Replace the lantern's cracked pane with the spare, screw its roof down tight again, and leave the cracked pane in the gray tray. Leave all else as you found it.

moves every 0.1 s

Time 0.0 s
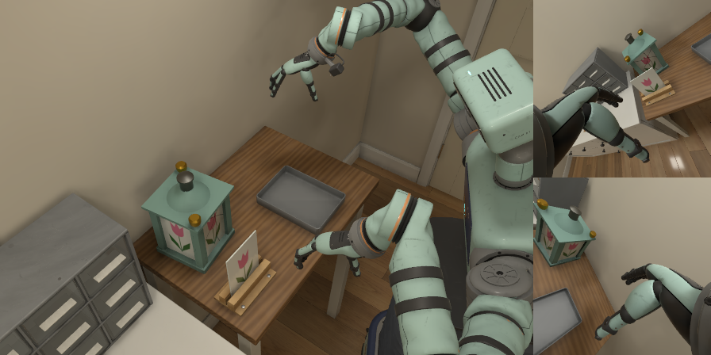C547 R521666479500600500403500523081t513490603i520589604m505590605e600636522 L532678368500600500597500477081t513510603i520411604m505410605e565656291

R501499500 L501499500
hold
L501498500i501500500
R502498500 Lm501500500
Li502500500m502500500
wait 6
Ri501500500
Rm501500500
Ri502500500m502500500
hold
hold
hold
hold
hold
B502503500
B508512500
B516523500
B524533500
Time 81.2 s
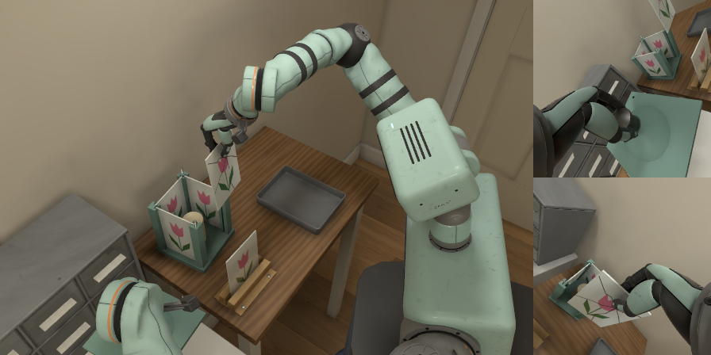C547 R483665429504600497413506549000t511532603i518544605m504545604e550630474 L452680346500600501553501415025t513480605i518442606m503443607e501676278

R547500528496503493500
R548501527496503493500
R547502527497503493500
R547502527496503492500
R547502527496503492500
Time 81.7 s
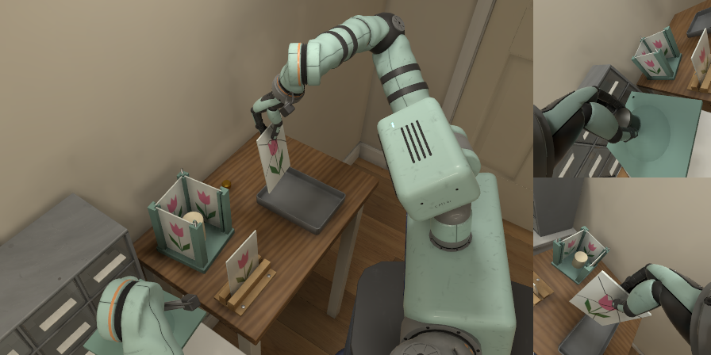C547 R509666444515598488417519552000t511532603i518544605m504545604e571632490 L452680347500600501553501415025t513480605i518442606m503443607e501676278

R547503527496503492500
R547507526496503492500
R543516524497503493500
R537526522498502494500
R528538516498501495500
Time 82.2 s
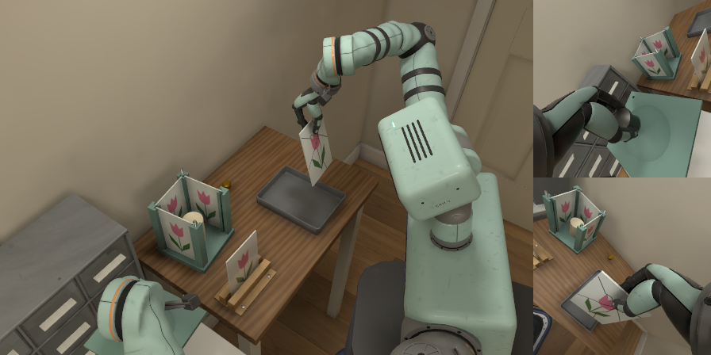C547 R532676457525595481422531554000t511532603i518544605m504545604e593644500 L452680347500600501553500415025t513480605i518442606m503443607e501676278

R517546509499501496500
R509548504
R504544501
R502533499
R501520499
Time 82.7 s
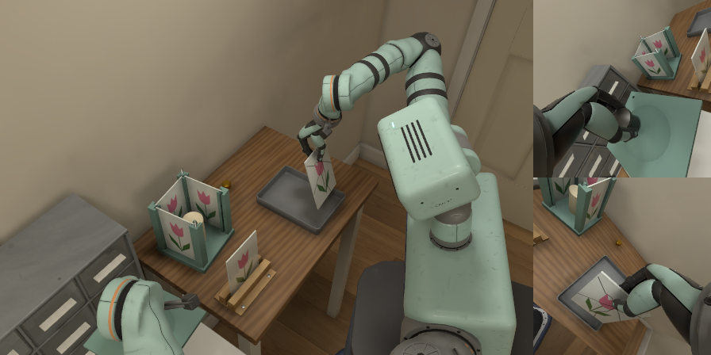C547 R535699459528594481423534554000t511532603i518544605m504545604e599651502 L452680347500600501553500415025t513480605i518442606m503443607e501676278

R501509500
hold
hold
hold
hold
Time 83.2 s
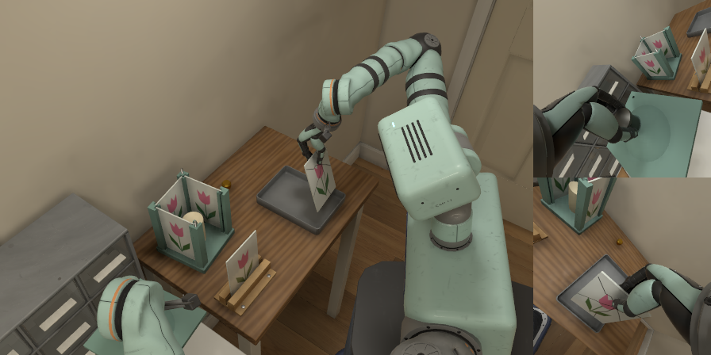C547 R535701459528594481423534554000t511532603i518544605m504545604e599652503 L452680347500600501553500415025t513480605i518442606m503443607e501676278

hold
R501499499
hold
R501498499
hold
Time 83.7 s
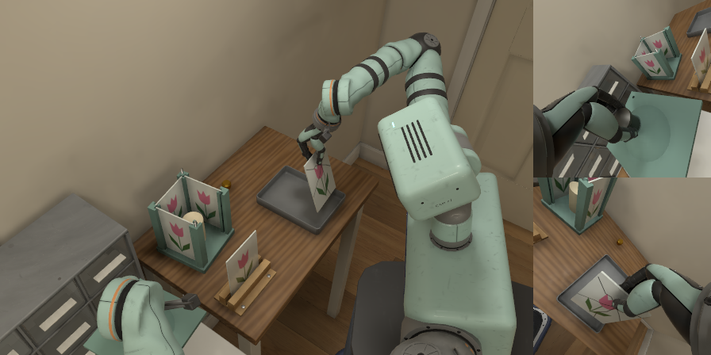C547 R535701459528594481423534554000t511532603i518544605m504545604e599652503 L452680347500600501553500415025t513480605i518442606m503443607e501676278

hold
hold
hold
hold
hold
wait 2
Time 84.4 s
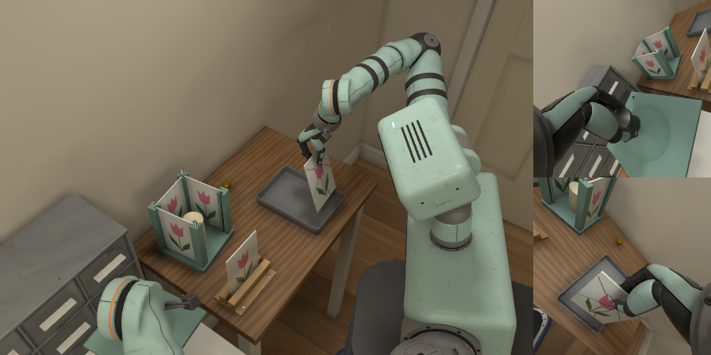C547 R535701459528594481423534554000t511532603i518544605m504545604e599652503 L452680347500600501553500415025t513480605i518442606m503443607e501676278

Re497503503
hold
hold
Re498498501
Re497499501
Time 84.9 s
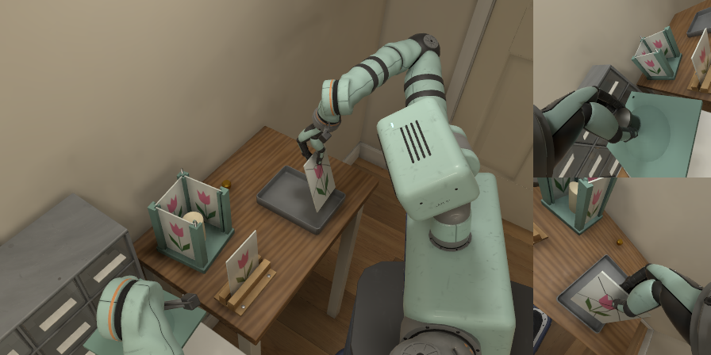C547 R535701459528594481423534554000t511532603i518544605m504545604e599652503 L452680347500600501553500415025t513480605i518442606m503443607e501676278

R502502499499501500500e498501502
R502510499499502500500e496505502
R501517499500502500500e492514505
R501520497501502500500e486525508
R503523496500503500500e480552513
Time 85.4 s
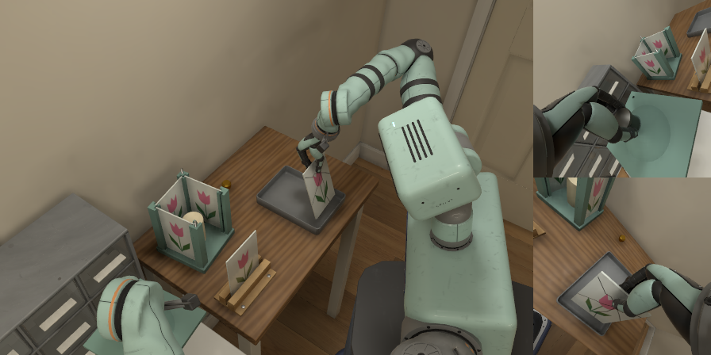C547 R535709457528594480425534557000t511532603i518544605m504545604e596657504 L452680347500600501553500415025t513480605i518442606m503443607e501676278

R505519498499502498500e473583513
R502512503499500500500e474594504
R498507505500497502500e484564497
R497503505501496501500
R499499502501497500500
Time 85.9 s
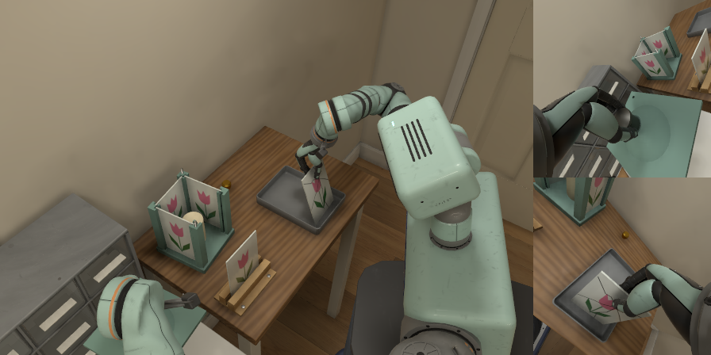C547 R534714459527594479424534555000t511532603i518544605m504545604e588691507 L452680347500600500553500415025t513480605i518442606m503443607e501676278

hold
hold
L501498500
R501499501t500501501i500501500m500500501
R500500501501500500500
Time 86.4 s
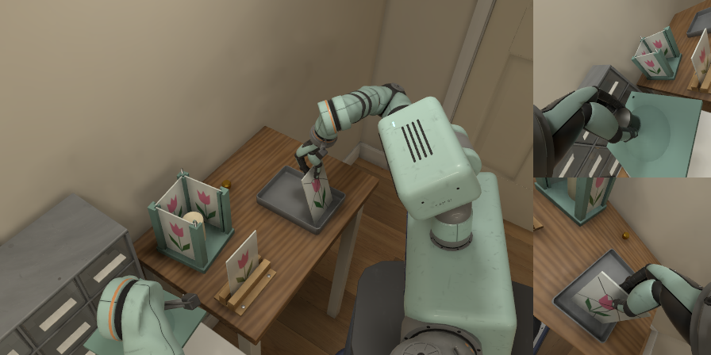C547 R534714459528594480423534554001t511532604i518545606m504546605e588691507 L452680347500600501553500415025t513480605i518442606m503443607e501676278

R498501502t500500499m500501500e497498499
R495502504t500499499i500501500m500501499e499500500
R493504505t500498499i500501500m500502499e497505499
R492506506t500497500i499502500m500503500e498506499
R492508506t500493500i499507500m500506500e499506499
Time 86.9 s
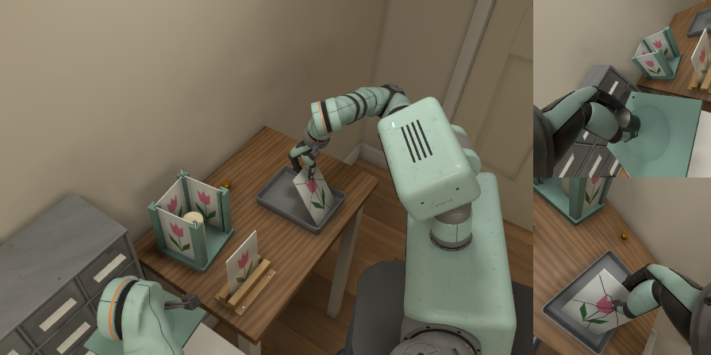C547 R530717462528594480423534555006t511530603i518547606m504548605e587692507 L452680347500600501553500415025t513480605i518442606m503443607e501676278

R492510507t501487501i500514500m500512501
R492512507t501483501i502518500m501516501
R492513506t502484501i502516500m501516500
R493514505t501491501
R494515505t501496500i501505500
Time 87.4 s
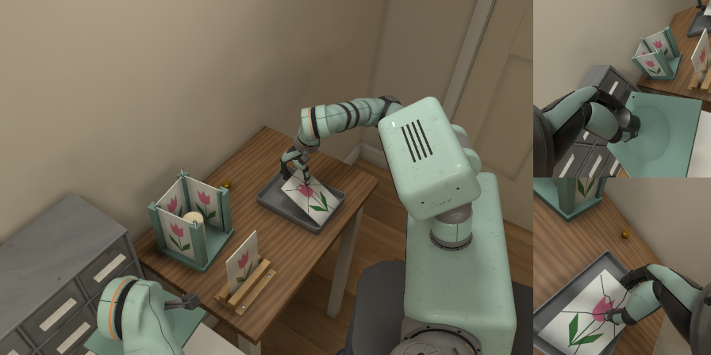C547 R525725466528594480423534554044t512511605i519568606m505568605e587700505 L452680347500600501553500415025t513480605i518442606m503443607e501676278

R495515504m501502500e498524492
R496515503e498524491
R497515503t500499500e499522492
R498514502e500519492
R498512501e501513494
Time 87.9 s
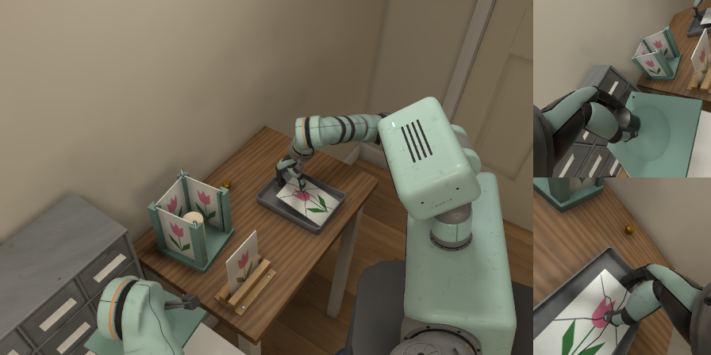C547 R522734467528594480423534554046t512510604i520569606m506569605e587711501 L452680347500600501553500415025t513480605i518442606m503443607e501676278

R499510501e501508496
R500509501e501507497
R499506502501500502500e501508496
R498503502503500503500
R498501502504500505500
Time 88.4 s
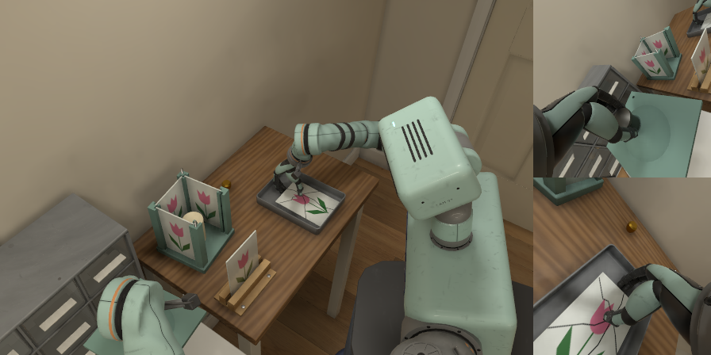C547 R521739469525595483422530555047t512510604i520569606m506569605e589715499 L452680347500600501553500415025t513480605i518442606m503443607e501676278

R497501502504500506500
R497500502504500505500
R498499502504500505500
R499497501503500505500
R499493501503500504500e499506496
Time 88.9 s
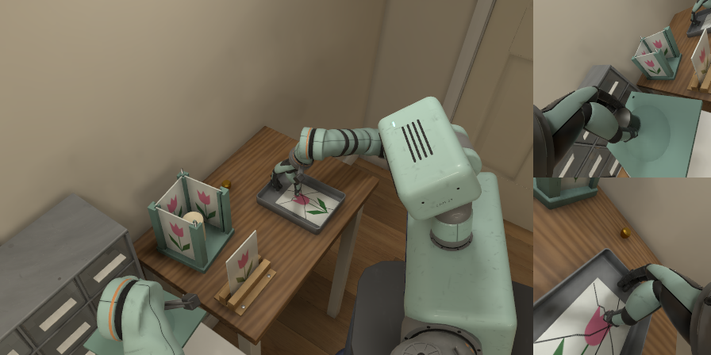C547 R519739470516598489420519557047t512510604i520569606m506569605e590720497 L452680347500600501553500415025t513480605i518442606m503443607e501676278

R500486500e495496502
R502477499
R505465497
R507454495
R510449494e492445517
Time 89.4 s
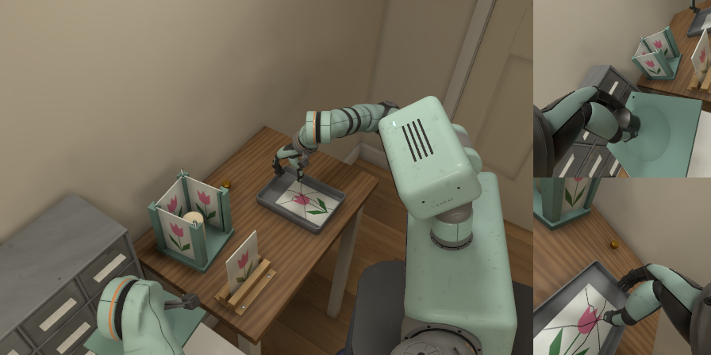C547 R521721469514599491420517557047t512510604i520569606m506569605e587704504 L452680347500600501553500415025t513480605i518442606m503443607e501676278

R511447492e493445512
R509447488e491442507
R506449482500499501500e488445502
R498458471500499502500e473455495
R490468461500500502500e457463489
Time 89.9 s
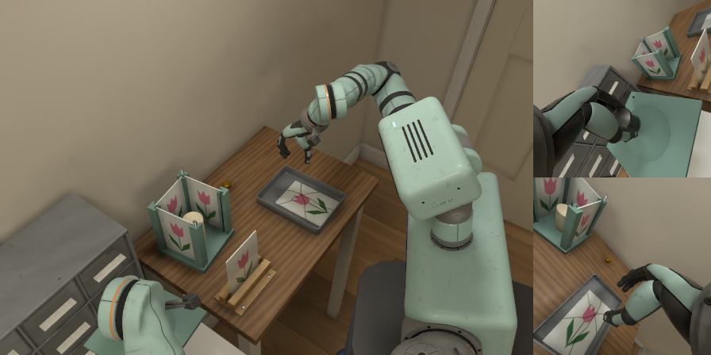C547 R522697458512599492419515557047t512510604i520569606m506569605e580674506 L452680347500600500553500415025t513480605i518442606m503443607e501676278

R482481456501500502500e448467482
R478493453501500503500e445474476
R477499451501500503500e446476471
R476501451502500503500e449475466
R476502452502500504500e455475463
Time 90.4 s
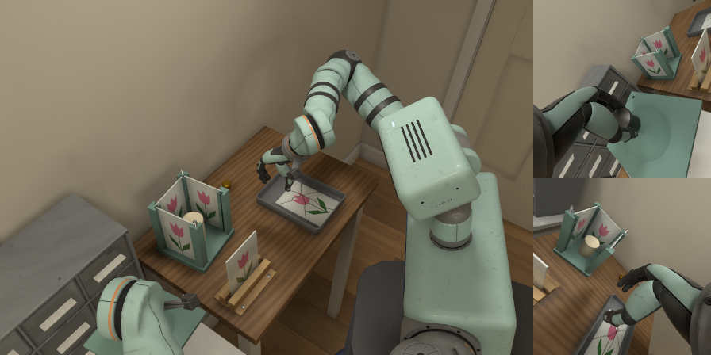C547 R509695432508600496419509558047t512510604i520569606m506569605e552657493 L452680347500600500553500415025t513480605i518442606m503443607e501676278

R476502452501500504500e460476459
R476502452501499504500e462483456
R476502452501499504500e466489453
R477503455501500504500e471491454
R479503459501500504500e477494459
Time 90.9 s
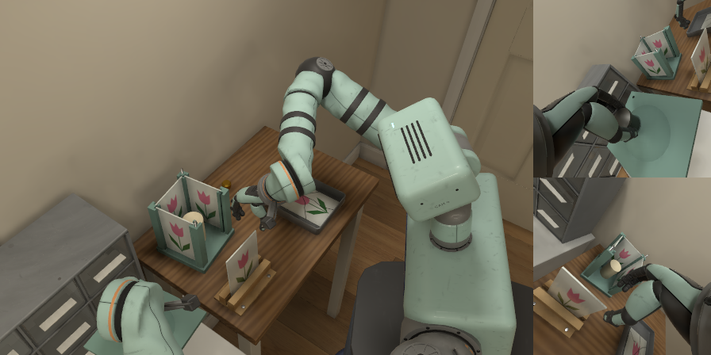C547 R495697407503600500419502559047t512510604i520569606m506569605e533646468 L452680346500600501553500415025t513480605i518442606m503443607e501676278

R485501469e483500468
R491500480500499502500e489503479
R497499490500500502500e493505489
Re496506497
hold
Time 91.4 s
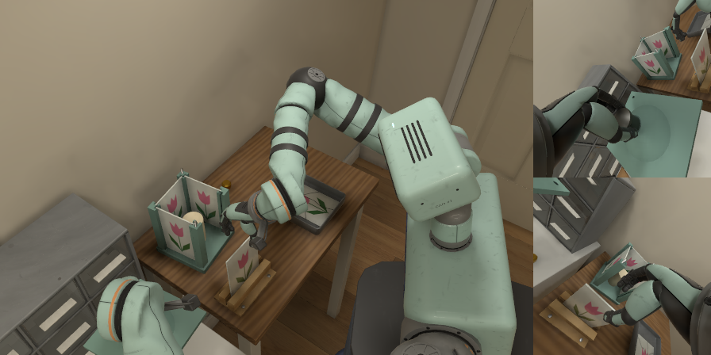C547 R491698399500600500419500559047t512510604i520569606m506569605e528646457 L452680347500600501553500415025t513480605i518442606m503443607e501676278

hold
hold
hold
R501499501
R502499502
hold
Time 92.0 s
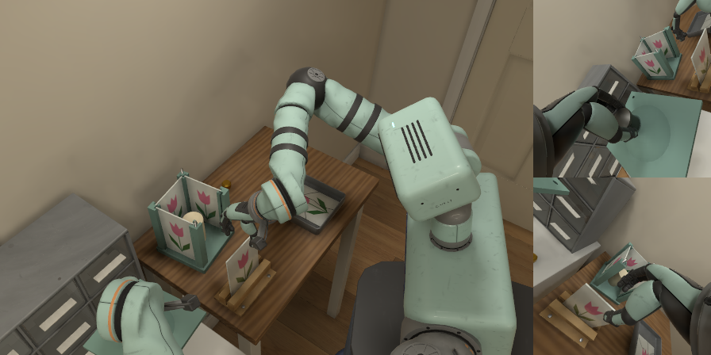C547 R491698399500600500419500559047t512510604i520569606m506569605e528646458 L452680346500600501553500415025t513480605i518442606m503443607e501676278

hold
hold
R502507499t500505500i500495500m500495500
R502516498
R502521499t500505500m500495500
R501523501t501506499i500497499
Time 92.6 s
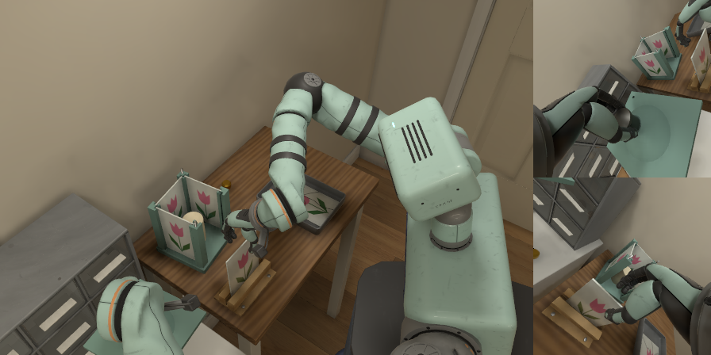C547 R491704399500600500419500559038t513514604i520565606m506564605e526650457 L452680346500600501553500415025t513480605i518442606m503443607e501676278

R501520501t502524494i499487497m499489497
R502515501t500505499i500496499m500497499
R502508501t499496501i501502501m500501501
hold
hold
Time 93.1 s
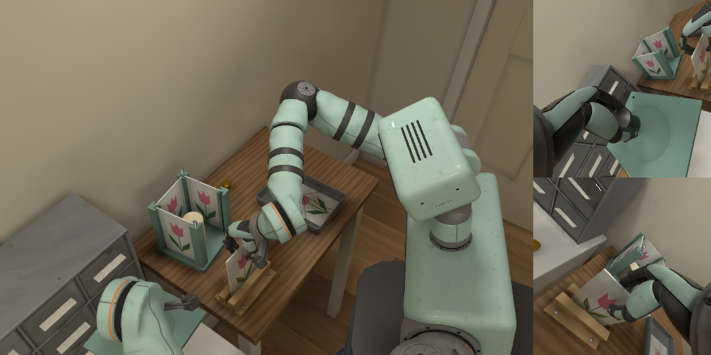C547 R491712399500600500419500559030t512519604i520562605m505562605e524654457 L452680346500600501553500415025t513480605i518442606m503443607e501676278

Ri500501500m500501500
Rt501507501i497494500m498495500
Rt502516500i498484500m498483500
Ri498484500
hold
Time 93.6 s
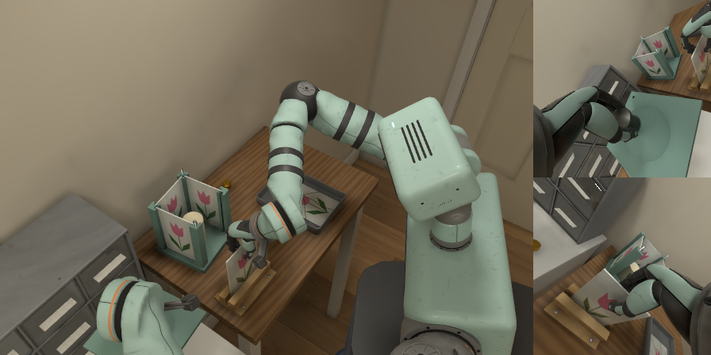C547 R491712399500600500419500559010t514528605i518551606m503550606e524654457 L452680346500600501553500415025t513480605i518442606m503443607e501676278

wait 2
Rm500499499
Rt499502500
Rt499503499m500499498
Rt498504499
Rm500498498
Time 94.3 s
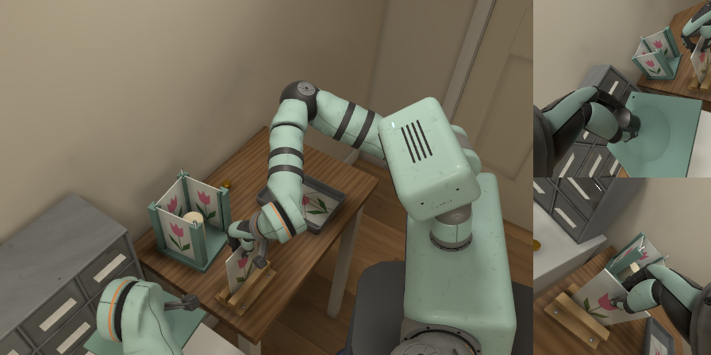C547 R491712399500600500419500559001t513533605i518546606m503546604e524654457 L452680346500600501553500415025t513480605i518442606m503443607e501676278

Rt498504499i500498499m500498499
Ri500498498m501497500
R502497500i500497498m501497501
R502492500
R501484501
R501475501e504490501
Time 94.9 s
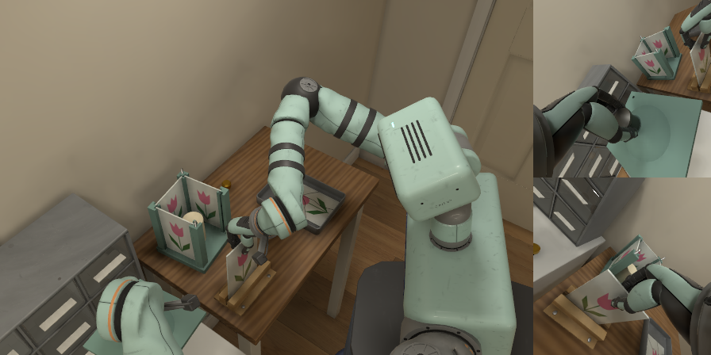C547 R491707399500600500419500559000t512533605i518546605m504545606e525652457 L452680346500600501553500415025t513480605i518442606m503443607e501676278

R502468501e506486503
R502458500e509479500
R501450500e512474500
R502446501e516469499
R501446502e519467497
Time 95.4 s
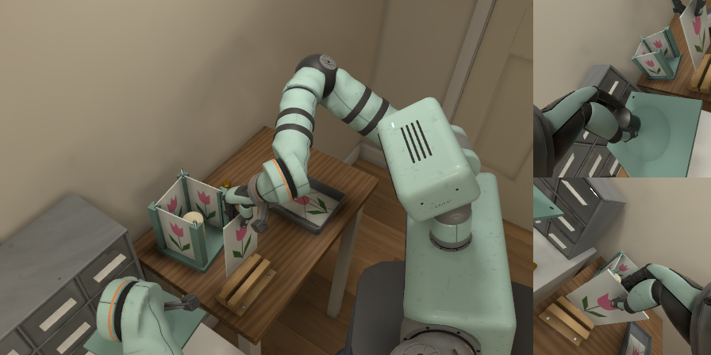C547 R491682399500600500419500559000t512533605i518546605m504545606e532638457 L452680346500600501553500415025t513480605i518442606m503443607e501676278

R498447506500499500500
R495452512499498501500
R487465525498496502500
R479479538497494502500
R475490544496494502500e498531534
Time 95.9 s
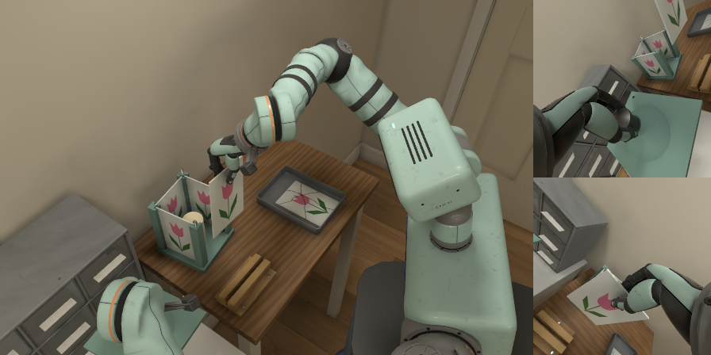C547 R483663411499600496415501552000t512533605i518546605m504545606e539633464 L452680346500600501553501415025t513480605i518442606m503443607e501676278

R476497543497494503500
R481502534498495503500
R487505522499497502500
R491507513499499501500
R494508507
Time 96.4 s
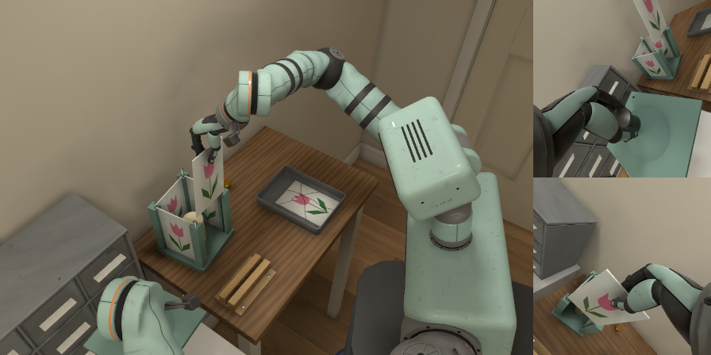C547 R474666425496600492412500547000t512533605i518546605m504545606e539645475 L452680347500600501553501415025t513480605i518442606m503443607e501676278

R497505503
R500500501
hold
hold
hold
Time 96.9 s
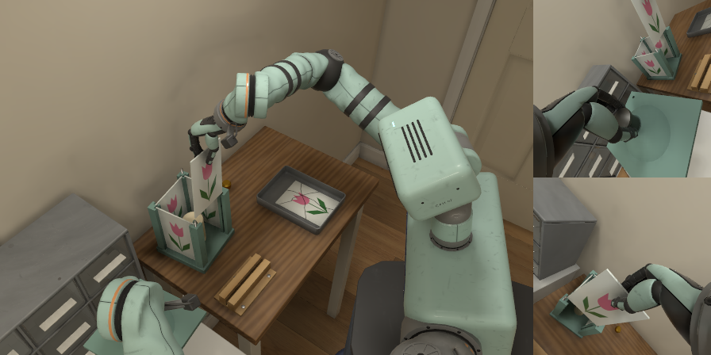C547 R473667426496600492412500547000t512533605i518546605m504545606e538647476 L452680347500600501553500415025t513480605i518442606m503443607e501676278

R501499500501499500500
R500500500502498499500
R500500500502499499500
R501500499502499499500
R501500499502498499500
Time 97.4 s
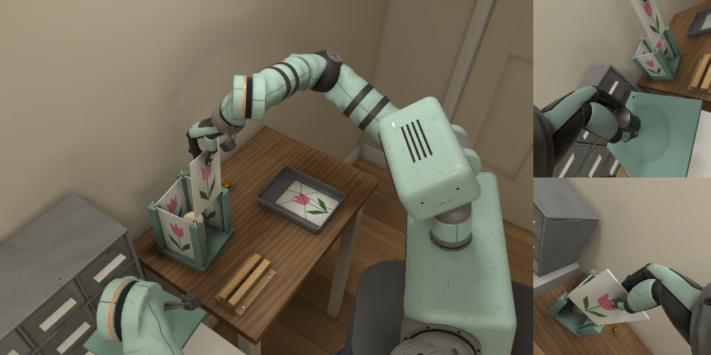C547 R473668425498600496410500545000t512533605i518546605m504545606e538647475 L452680347500600501553500415025t513480605i518442606m503443607e501676278

R501500500502499499500
R501501500
R501502500501500500500
R502503501
R502503501
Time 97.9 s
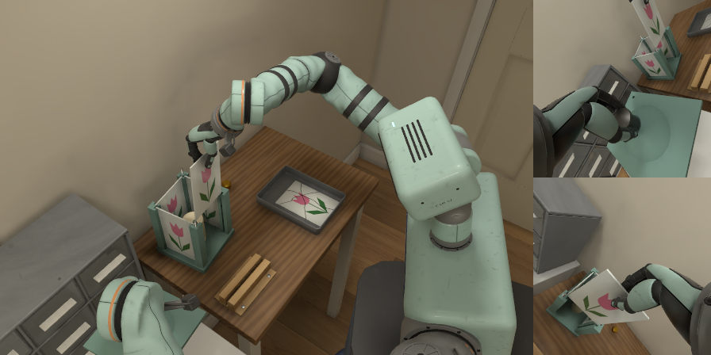C547 R473670425499600498410500544000t512533605i518546605m504545606e537647474 L452680347500600501553500415025t513480605i518442606m503443607e501676278

R502502502
R503501502
R503500502
R502500502
R502502502
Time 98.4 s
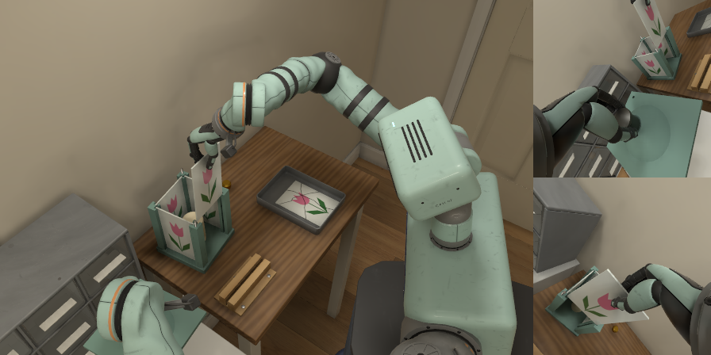C547 R473672426499600498410500544000t512533605i518546605m504545606e537648476 L452680347500600501553500415025t513480605i518442606m503443607e501676278

R502504501
R501506498500500499500
R501508497501500499500
hold
R502500500
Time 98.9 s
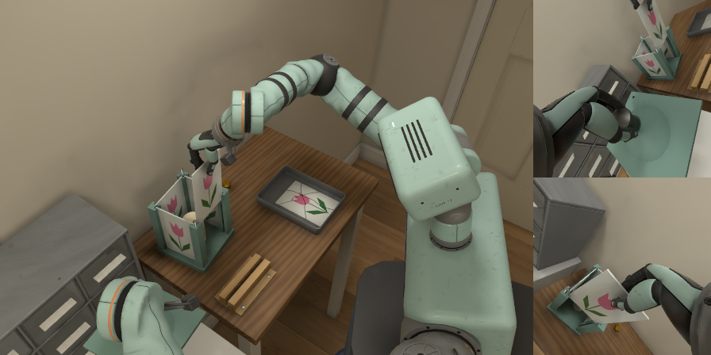C547 R473675426500600499410500544000t512533605i518546605m504545606e537650475 L452680347500600501553500415025t513480605i518442606m503443607e501676278

hold
hold
R501504499502500499500
R500510496504500498500
R499513495504499498500
R499515495504499498500e491511494
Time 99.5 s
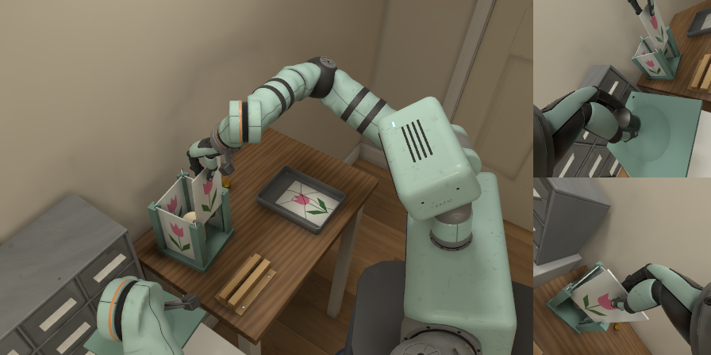C547 R472680424502600503410500544000t512533605i518546605m504545606e535650474 L452680347500600501553500415025t513480605i518442606m503443607e501676278

R500518497503500499500e492513496
R501522498e493515498
R502526499501500500500
R502529500
R501530500
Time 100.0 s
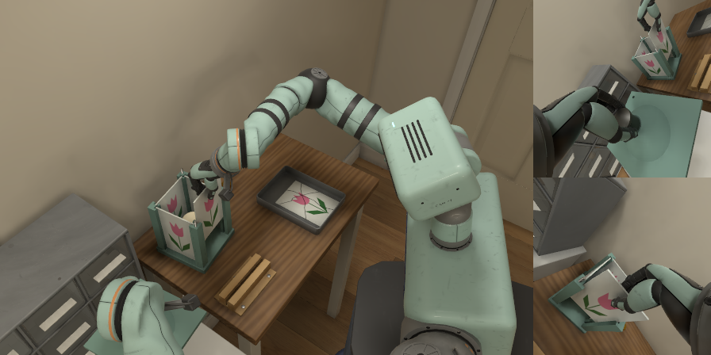C547 R472694423503600507410500544000t512533605i518546605m504545606e532658473 L452680347500600501553500415025t513480605i518442606m503443607e501676278

R502530500
R502526501
R502520501
R502514500
R501510500
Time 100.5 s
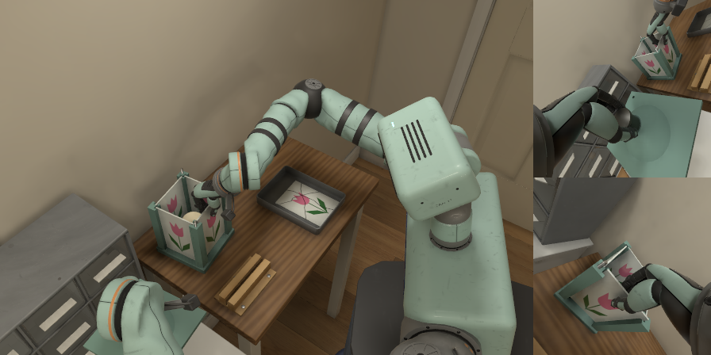C547 R472708423503600507410500544000t512533605i518546605m504545606e531666475 L452680347500600501553500415025t513480605i518442606m503443607e501676278

R501505500
hold
hold
R502498501t499500500i500500501m500501500 L507497509
Rt499500500i500500501m500500499 L514497518
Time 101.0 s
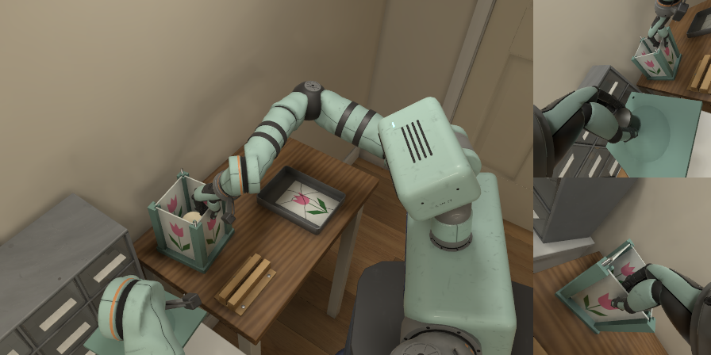C547 R472709423503600507410500544000t512533605i518546605m504545606e531667475 L453680348500600501553500415025t513480605i518442606m503443607e501676279

R501497501t500499500i500500499m500501500 L521496529
R501496501t500499500i500501499m500501500 L527496537e490499518
R502489501t500498499i500502499m500502500 L530495541
R502480501t500498500i500503500m500503500 L531496543
R502473500t500494500i500506501m500507500 L532495543
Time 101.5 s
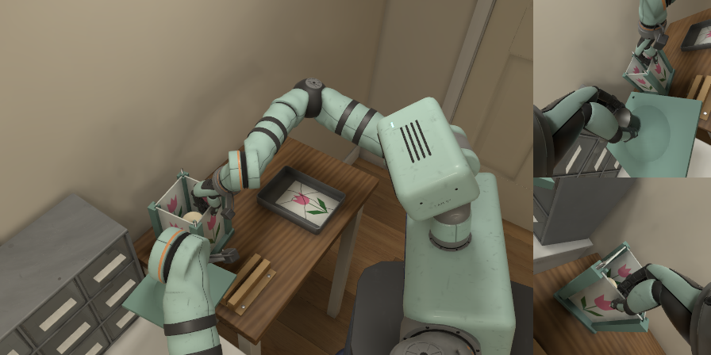C547 R472705423503600507410500544005t512530605i518548604m504548606e531664475 L467679368500600500553500415025t513480605i518442606m503443607e496673287

R502471502500499500500t501489500i501512501m500511500e502491500 L531496543
R503474516499494500500t501485500i501517501m501515500 L527496545
R504481533498488500500i501513500m501512499 L520496548
R505490544498485500500i501507500 L510497552501500501500e491499547
R505496548498483500500 L499497552
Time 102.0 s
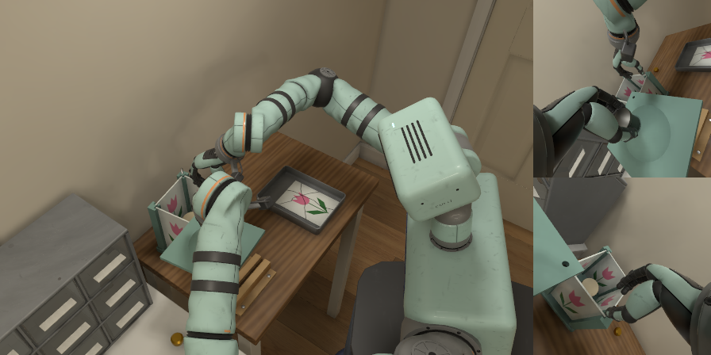C547 R473694436502600505404501529036t512516605i519565605m505564605e540665485 L478678394500600500553500415025t513480605i518442606m503443607e491668308

R505499548498482500500i501500500 L487498549502500501500
R505499547498482500500 L479498546
R505498547499482501500 L476499543502500501500
R505498546499482501500 L475499542503500502500
R504498544498483500500 L476499537
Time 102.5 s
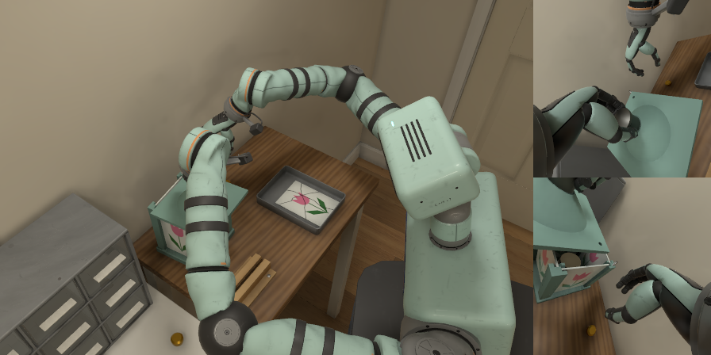C547 R475694462501600502400501494038t512514605i520565605m505565605e559673500 L467678421499600502553502415025t513481605i518442606m503443607e492667334

R504498540499485500500 L480500530
R504498530500488500500 L487505518
R503498518500492500500 L494508507
R501498507 L497505500
hold
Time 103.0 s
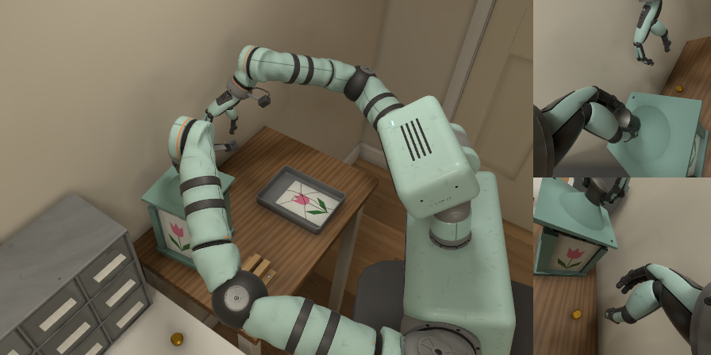C547 R476694477500600500403500476038t512514605i520565605m505565605e565675502 L461681431498600503553504415025t513481605i518442606m503443607e495668345

R501498499500500500500 L501499498501500501500
hold
hold
L501497498
hold
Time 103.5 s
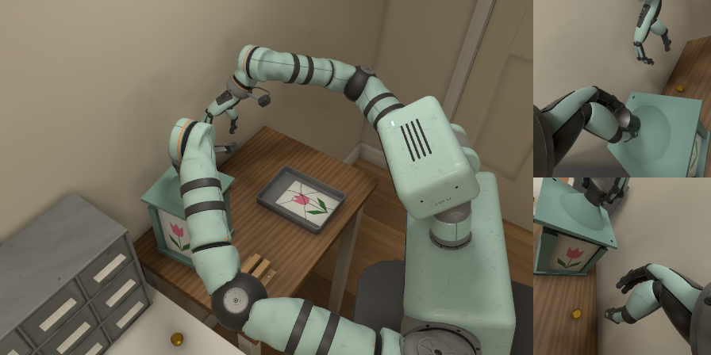C547 R476694478500600500403500476038t512514605i520565605m505565605e565675502 L461682431497600504553505415025t513481605i518442606m503443607e495668345

R501498497
R501498496 L501497497
hold
hold
hold
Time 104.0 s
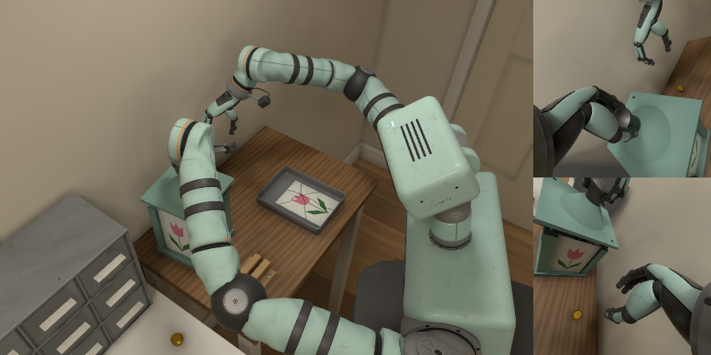C547 R476694477500600500403500476038t512514605i520565605m505565605e565675502 L461681430497600504553505415025t513481605i518442606m503443607e495668344

L501499498
L500500498501499501500
L500501498
L501500498
L502500498
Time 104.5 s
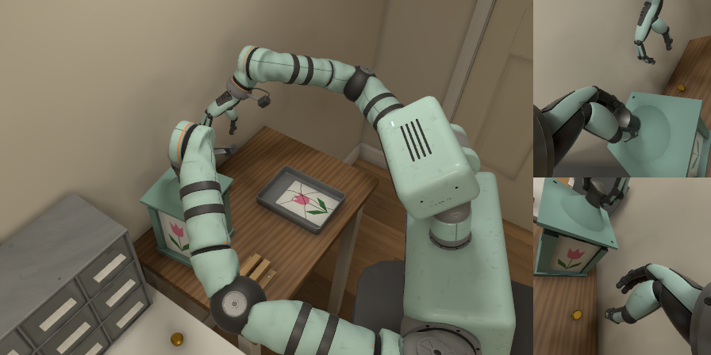C547 R476694477500600500403500476038t512514605i520565605m505565605e565675502 L460682430497600505554506416025t513481605i518442606m503443607e495669344

L502501498
L501502498
L501503498
L501503498
L501503498
